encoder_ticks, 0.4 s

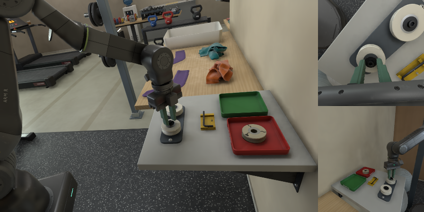R joints -22 39 82 0 59 84, 565 134 63, 0 0 -100, 88 47 0, 24. Torso joints 431. Camera 495 -420 467, 7 85 -52, 96 -19 -19
1798,2496,2979,2048,2715,3003,24,431

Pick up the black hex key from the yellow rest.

1797,2487,2968,2042,2739,2996,24,431
